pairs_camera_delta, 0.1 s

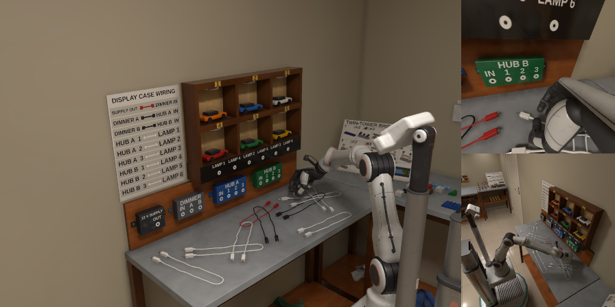R 299 197 1968, -46 87 18, -17 -29 94, 6, tips 24 47 154, 25 87 156, 9 62 105, -14 57 94, -31 55 85. Base. Camera 835, -4 -95 -31

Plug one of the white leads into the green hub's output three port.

position x=-15 y=+11 z=+2 grip=-1 thumb thumb_x=+0 thumb_y=+0 thumb_z=+0 index index_x=+1 index_y=+0 index_z=+0 middle middle_x=+0 middle_y=+0 middle_z=+0 ring ring_x=+0 ring_y=+0 ring_z=-1 little little_x=+0 little_y=+0 little_z=+0
